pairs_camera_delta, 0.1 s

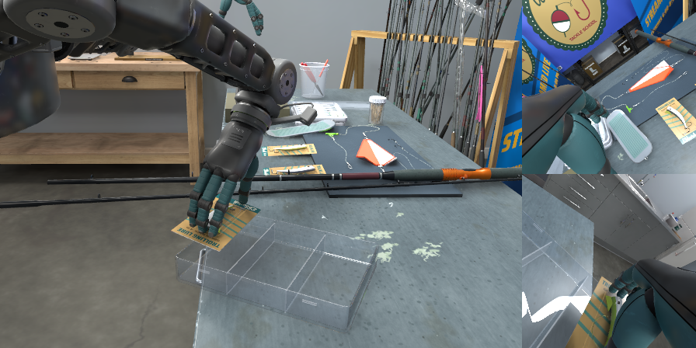R -53 61 714, -19 89 42, -39 32 -86, 96, tips 15 -14 122, 21 103 125, 4 103 125, -12 102 121. L -65 -403 1279, -1 93 37, -100 0 -5, 96, tips 15 12 123, 21 -106 124, 4 -106 125, -13 -107 122. Base. Camera 410, 1 -93 -37

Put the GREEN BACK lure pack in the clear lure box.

R: position x=-1 y=+12 z=-1 rotation rx=+0.0 ry=+1.1 rz=+0.8 grip=-10 thumb thumb_x=-4 thumb_y=+14 thumb_z=+2 index index_x=+0 index_y=-16 index_z=+3 middle middle_x=+1 middle_y=-10 middle_z=+0 ring ring_x=+0 ring_y=-7 ring_z=+1 | L: position x=+0 y=+0 z=+0 rotation rx=+0.1 ry=+0.0 rz=+0.0 | base forward=+0 left=+0 turn_left=+0.0
